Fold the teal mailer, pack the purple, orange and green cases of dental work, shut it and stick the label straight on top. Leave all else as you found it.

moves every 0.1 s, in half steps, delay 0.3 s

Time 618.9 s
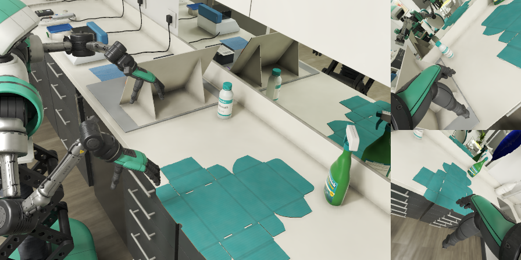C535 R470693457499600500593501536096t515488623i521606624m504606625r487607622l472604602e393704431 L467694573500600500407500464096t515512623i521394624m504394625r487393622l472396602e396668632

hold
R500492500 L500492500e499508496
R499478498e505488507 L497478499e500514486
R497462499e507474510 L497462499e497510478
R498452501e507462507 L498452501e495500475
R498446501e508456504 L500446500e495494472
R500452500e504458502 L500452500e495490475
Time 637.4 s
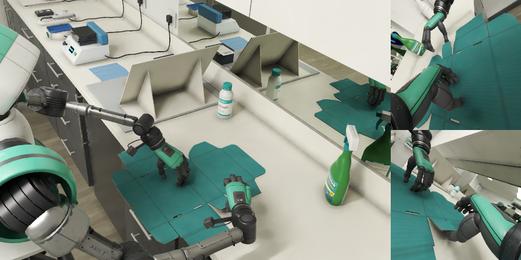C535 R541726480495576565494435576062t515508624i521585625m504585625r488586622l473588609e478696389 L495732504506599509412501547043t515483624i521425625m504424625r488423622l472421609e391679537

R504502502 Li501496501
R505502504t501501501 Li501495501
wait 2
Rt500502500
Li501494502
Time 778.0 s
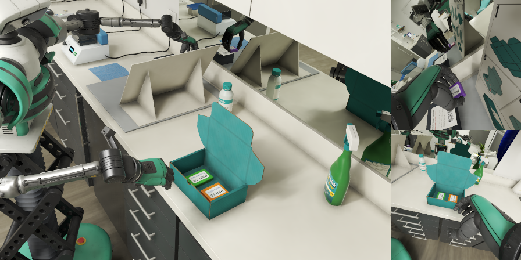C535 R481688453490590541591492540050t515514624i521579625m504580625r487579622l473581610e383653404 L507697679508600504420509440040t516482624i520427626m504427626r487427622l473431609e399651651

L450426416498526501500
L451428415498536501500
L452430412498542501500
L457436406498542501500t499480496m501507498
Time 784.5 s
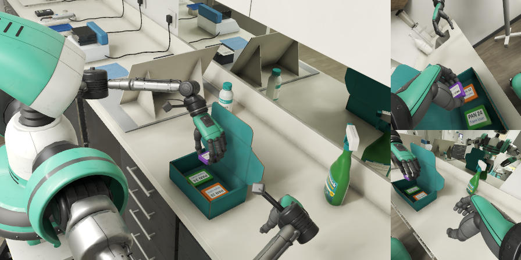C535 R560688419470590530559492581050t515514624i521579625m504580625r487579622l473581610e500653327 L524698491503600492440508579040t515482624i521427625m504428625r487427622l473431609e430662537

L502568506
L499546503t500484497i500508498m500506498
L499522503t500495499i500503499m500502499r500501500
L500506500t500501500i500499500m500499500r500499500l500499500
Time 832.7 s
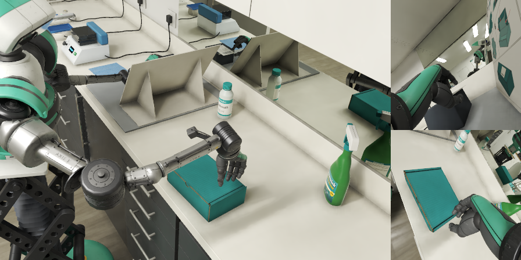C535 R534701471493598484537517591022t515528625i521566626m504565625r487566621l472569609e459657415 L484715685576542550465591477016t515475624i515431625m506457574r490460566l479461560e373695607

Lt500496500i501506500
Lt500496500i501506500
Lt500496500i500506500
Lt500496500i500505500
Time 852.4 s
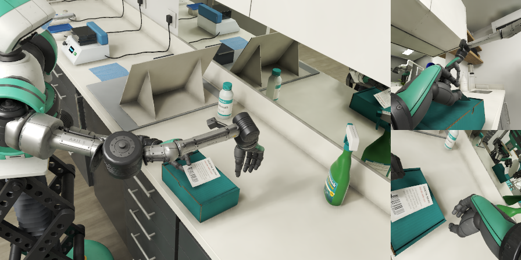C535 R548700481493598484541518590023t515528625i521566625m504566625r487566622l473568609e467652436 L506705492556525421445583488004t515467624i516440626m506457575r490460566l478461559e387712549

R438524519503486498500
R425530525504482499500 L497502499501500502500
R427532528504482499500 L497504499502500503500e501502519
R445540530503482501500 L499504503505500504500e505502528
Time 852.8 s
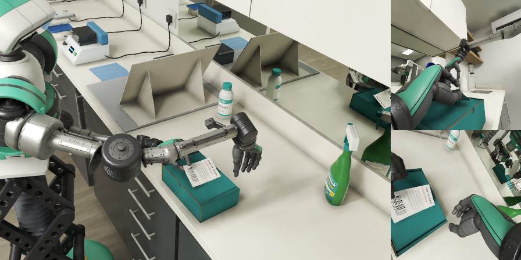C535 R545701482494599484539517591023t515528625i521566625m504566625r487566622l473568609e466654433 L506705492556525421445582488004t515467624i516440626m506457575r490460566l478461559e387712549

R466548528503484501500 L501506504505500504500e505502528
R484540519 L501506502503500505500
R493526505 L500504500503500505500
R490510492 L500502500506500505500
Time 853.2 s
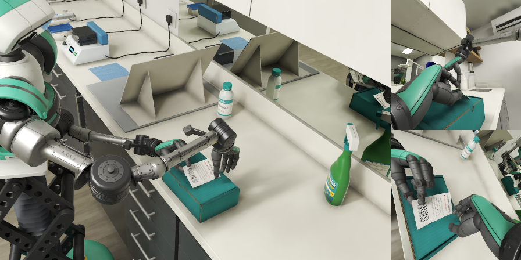C535 R531709488497599486527515595023t515528625i521566625m504566625r487566622l473568609e461661423 L506706492555528421443582489004t515467624i516440626m506457575r490460566l478461559e387712552

R478504486 L501500497509500506500
R472504480e485496464 L502500499510500508500
R467502477 L502500499507500507500
R466502475 L503500498507500507500
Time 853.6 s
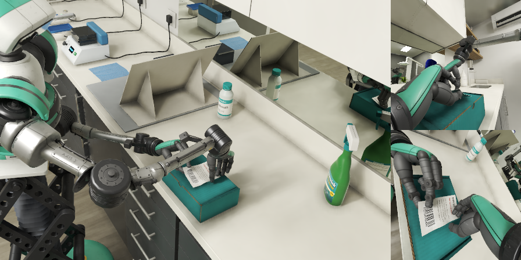C535 R528715490497599487523513596023t515528625i521565625m504566625r487566622l473568609e460664422 L506707492554533422440580492004t515467624i516440626m506457575r490460566l478461559e388712557

R466502475 L502500499507500507500
R479502483
hold
hold
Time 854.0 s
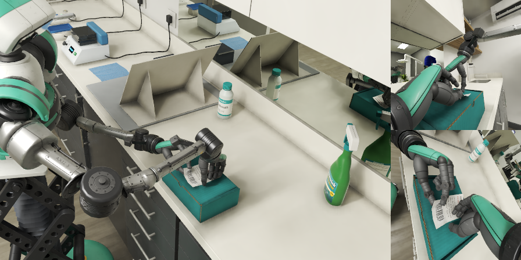C535 R521715486497599487523513596023t515528625i521565625m504566625r487566622l473568609e456664414 L507708492552541425436577497004t515467624i516440626m506457575r490460566l478461559e392711566

Ri500501501 Lt500500501
hold
hold
hold
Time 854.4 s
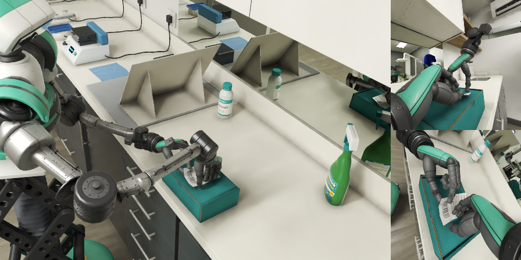C535 R518715483497599487523513596023t515528625i521565625m504566625r487566622l473568609e454664411 L506708492551543426435576498004t515467624i516440626m506457575r490460566l478461559e394709570

R498504501
R498508501i501502500 Lt500500499
R500512500
R499514498i501503500
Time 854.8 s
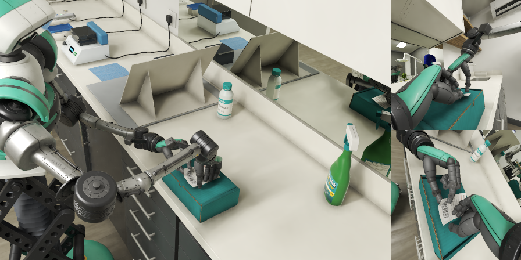C535 R518715483497599487523514596023t515528625i521565626m504566625r487566622l473568609e454664411 L506708492551543426435576498004t515467625i516440626m506457575r490460566l478461559e394709570

hold
R498514497i500504501 L502500499
R498516497i500505501
Rm500502501
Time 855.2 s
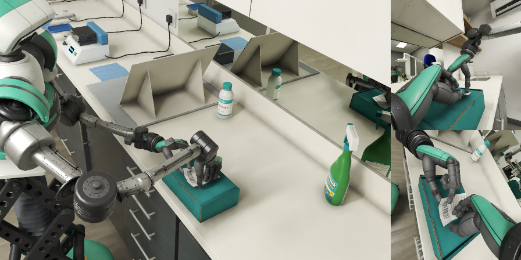C535 R519715484497599488523513596022t515528625i521564625m504565625r487566622l473568609e454664411 L506708492551543426435576498004t515467624i516440626m506457575r490460566l478461559e394709570

Ri500506502
hold
Ri501507502
hold
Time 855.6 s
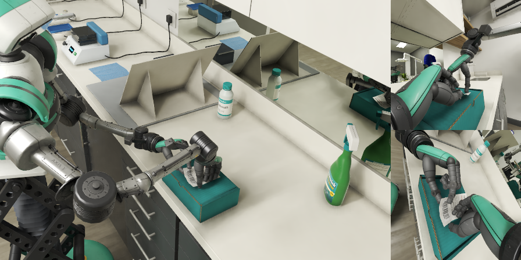C535 R518715484497599488523512596021t515528625i521563624m504565624r487566622l473568609e454664411 L506708492551543426435576498004t515467624i516440626m506457575r490460566l478461559e394709570

Ri501508502m500503502
R499518498 L502498499505500504500t500505500i499495500
L499498498513502508500
Ri501509502 L498500501518502512500t500505500
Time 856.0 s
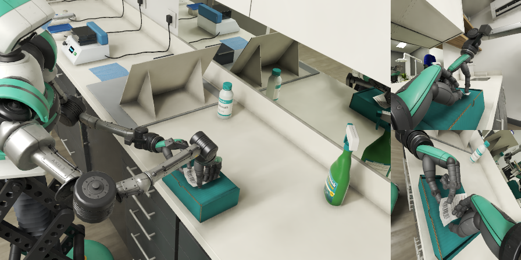C535 R518715484497599488523512596022t515528625i521564625m504565625r487566622l473568609e454664411 L506708492551543426435576498004t515467624i516440626m506457575r490460566l478461559e394709570

L496506505520500515500t501503500
L496508508520498515500
Ri500510503m500504502 L495506506520500515500t502501500
Ri500511503 L492502503519502514500t503500500
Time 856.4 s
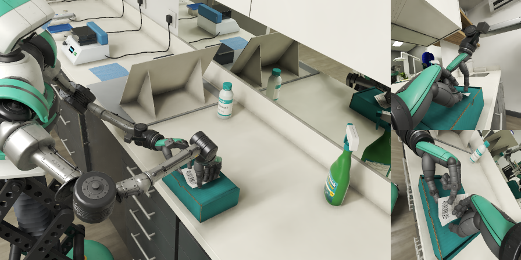C535 R518715484498599488523512596021t515528625i521564625m504565625r487566622l473568609e454664411 L506708492549551429431572505011t513472624i515436626m506457575r490460566l478461559e404700584

Rm500505502 L489500502518502512500
R498516497i500512502 L489500502514500510500t501499500
L492500503511500509500
L493500500510502508500
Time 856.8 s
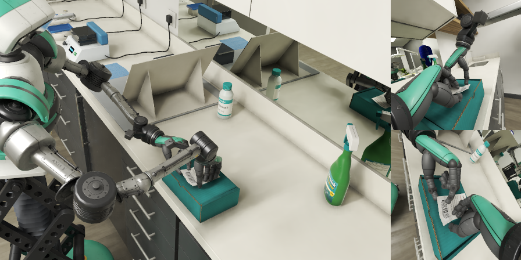C535 R518715484497599488523512597022t515528625i521564625m504565625r487566622l473568609e454664411 L504710493543565438424564514011t514473624i515435626m506457575r490460566l478461559e417683595

R500518500 L493500500508502504500e519458506
Ri501512502 L491500501505500504500e521456505
L492500503505500504500e518458505
L492502503e513464505
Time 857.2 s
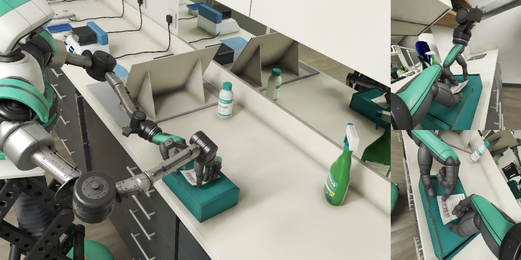C535 R518715484497599488523512596023t515528625i521565625m504566625r487566622l473568609e454664411 L502710494539573444420557520011t516472624i515435626m506457575r490460566l478461559e422674598

L492498503502500503500e509470503
Rm499503502 L492498503502500503500e508474504
L492500503e507476503
L497502502501500502500
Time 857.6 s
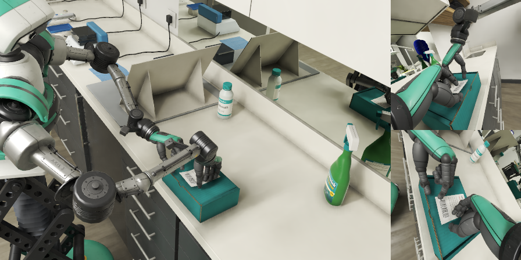C535 R518715484497599488523512596023t515528625i521565625m504566625r487566622l473568609e454664411 L499710494537576446419555521011t516472624i515435626m506457575r490460566l478461559e425665599

Ri501513502m499502501
hold
hold
hold
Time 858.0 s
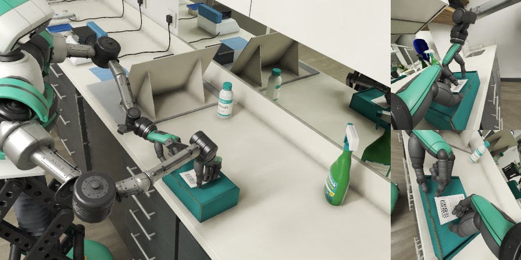C535 R518715484497599488523512596023t515528625i521565625m504566626r487566622l473568609e454664411 L497710495537577447419554522011t516472624i515435626m506457575r490460566l478461559e427661600

hold
Rm500502501
L506502501
hold
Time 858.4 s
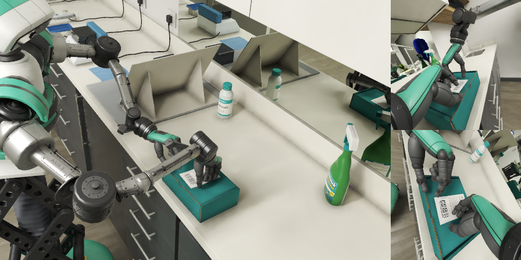C535 R518715484497599488523512596023t515528625i521565625m503566626r487566622l473568609e454664411 L497710495536577448418553522011t516472624i515435626m506457575r490460566l478461559e427660600

hold
Rm500502501
hold
R498512497 L491484508t500505500i500494500e501476509
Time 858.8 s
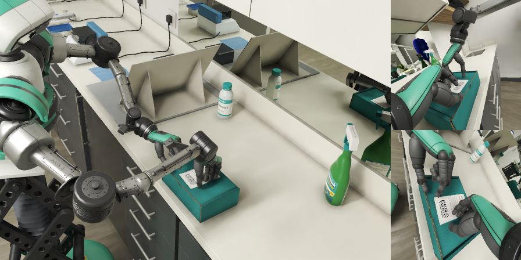C535 R518715484497599488523512596023t515528625i521565625m504566626r487566622l473568609e454664411 L497710495536577448418553522011t516472624i515435626m506457575r490460566l478461559e427660600

R494504492i500513501 L470456523t500511500i500489500e503422522
R485502486m501501500 L455438533t500512500i500488500e497388531
R473502482 L449436542e484384530
R463502482i501504500m500498499 L446438542e473390531
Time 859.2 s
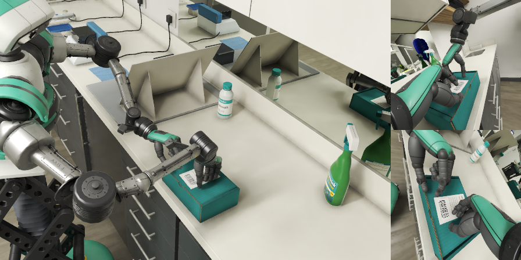C535 R518715483497599488523512596024t515528625i521566626m504567626r487566622l473568609e454664411 L497709496536577448418553522012t516472624i515435626m506457575r490460566l478461559e427659600

R460504481i501499501 L448436541e464398525
R463504492i501496500 L453446537e458412524
R466502511i501494500 L461452532e460426515
R473504528i500493499 L473470521e471452508
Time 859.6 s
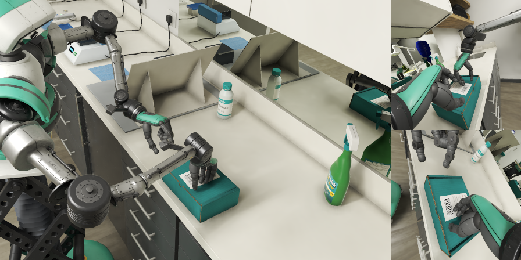C535 R514715480497599487523513596030t515528625i521577626m504568626r487566622l473568609e451663406 L486696504537577447419554521029t515484624i515423626m506457575r490460566l478461559e424635607

R480502538i500494499 L488486511e485478503
R496500539i500495500
R518500536i500497500
R533500533i499498500
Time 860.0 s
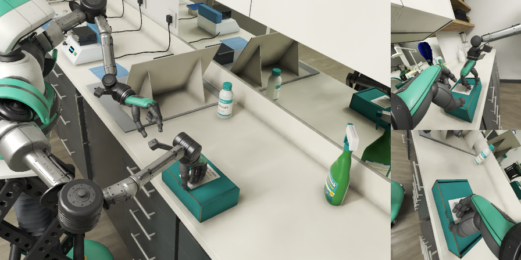C535 R506715482497599487523513596026t515528625i522570626m504566625r487566622l473568609e448663403 L478686511537577448418554521030t515484624i515423626m506457575r490460566l478461559e416620611

R539500532
R542500529
R542500529
R542502527i500502500
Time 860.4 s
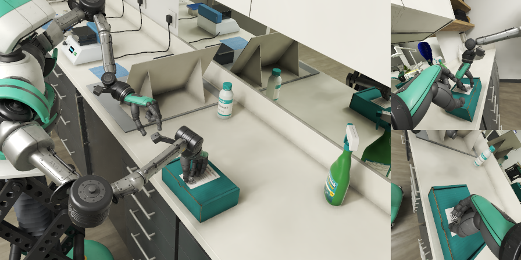C535 R509715490496599487523514596023t515528625i521565626m504566625r487566622l473568609e453664409 L477685512536577448418553522030t515484624i515423626m506457575r490460566l478461559e415619611

R540502523
R536502510i500504501
R530502491i500504501
R524496479
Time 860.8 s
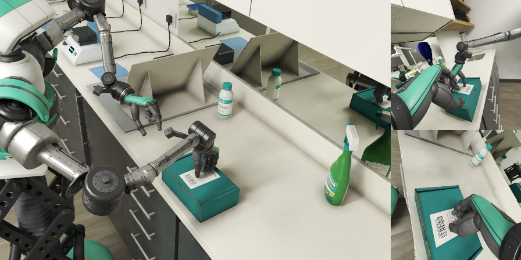C535 R518715496496599487523514596021t515528625i521563625m504565625r487566622l473568609e458665419 L477685512536577448418553522030t515484624i515423626m506457575r490460566l478461559e415619611

R517484479
R516460474t500495500i500507500m500505500r500505500l500505500
R518434463t500489500i500510500m500511500r500511500l500511500 L500500500
R519428446504496499500t500485500i500514500m500515500r500512500l500514500e499466474
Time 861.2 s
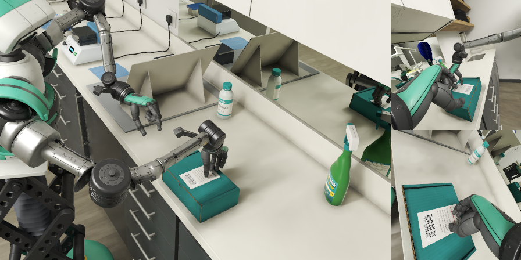C535 R524715496497599487523514596023t515528625i521566626m504566625r487566622l473568609e460665424 L477685512536577448418553522030t515484624i515423626m506457575r490460566l478461559e415619611

R518440427511492498500t500485500i500513500m500515500r500513500l500515500
R517454411513490498500r500510500
R517462404514490500500
R518464405514490500500
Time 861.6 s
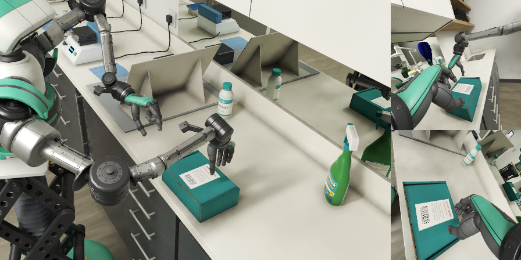C535 R528703488497599488522512597043t515518625i521577626m504576625r487576622l473578610e461660420 L477686512536577448418553522030t515484624i515423626m506457575r490460566l478461559e415619611

R517466408513490498500l500502499
R516470417513492498500
R512474429511492498500
R508482451506494498500
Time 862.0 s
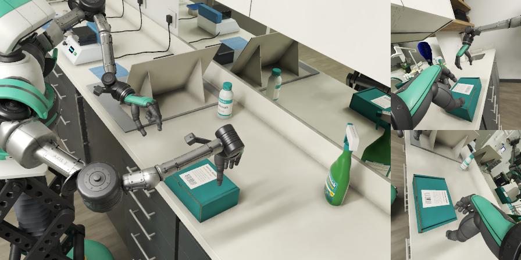C535 R532694468499600499515501599061t515509625i521585626m504585625r487585622l473588610e457657412 L477686511536577448418553522030t515484624i515423626m506457575r490460566l478461559e415619611

R504494478503498501500l499502499
hold
hold
hold
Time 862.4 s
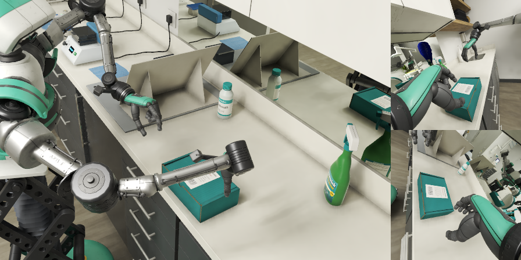C535 R535688453501600507509493599062t515508625i521585626m504585625r487586622l473587610e456655410 L477686511536577448418553522030t515484624i515423626m506457575r490460566l478461559e415619611

hold
R500498500
hold
L498498501
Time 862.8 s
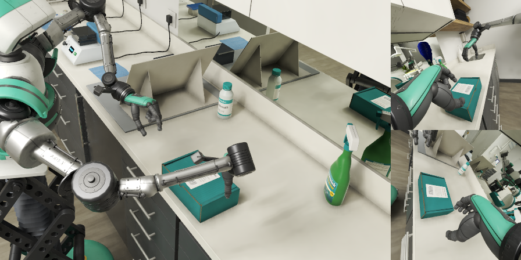C535 R535688453500600507509493599062t515508625i521585626m504585625r487586622l473585610e456655410 L477686512536577448418553522030t515484624i515423626m506457575r490460566l478461559e415619611

L497498499
hold
hold
hold
hold
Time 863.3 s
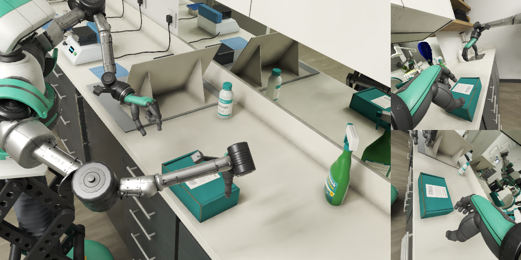C535 R535688453500600507509493599062t515508625i521585626m504585625r487586622l473585610e456655410 L477685511536577448418553522030t515484624i515423626m506457575r490460566l478461559e415619611

hold
hold
hold
hold
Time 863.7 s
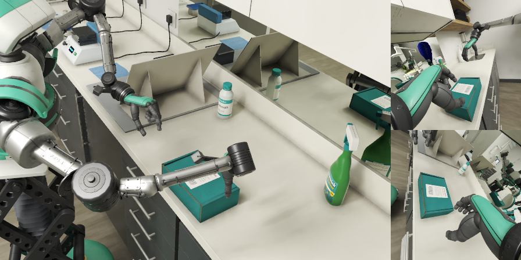C535 R535688453500600507509493599062t515508625i521585626m504585625r487586622l473585610e456655410 L477685511536577448418553522030t515484624i515423626m506457575r490460566l478461559e415619611

hold
hold
hold
hold
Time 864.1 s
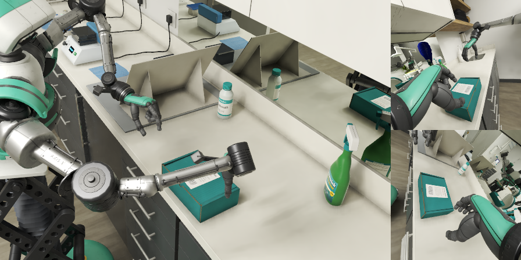C535 R535688453500600507509493599062t515508625i521585626m504585625r487586622l473585610e456655410 L477685511536577448418553522030t515484624i515423626m506457575r490460566l478461559e415619611

done
